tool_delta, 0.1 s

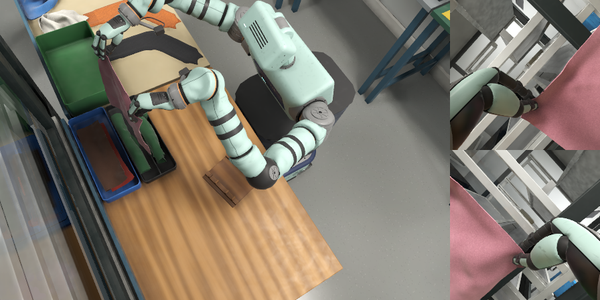R -268 780 616, -40 84 -36, -63 -54 -56, 0, tips 13 33 105, 18 42 105, 4 42 105. L -164 779 429, -54 82 -18, 78 57 27, 0, tips 17 -37 104, 20 -44 106, 4 -38 104. Base. Camera 1938, 8 91 40, 100 -8 0

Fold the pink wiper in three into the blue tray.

R496511509499499503500t503525489i498485493m500491496 L498490510500500500500t498479490i497515493m500503498
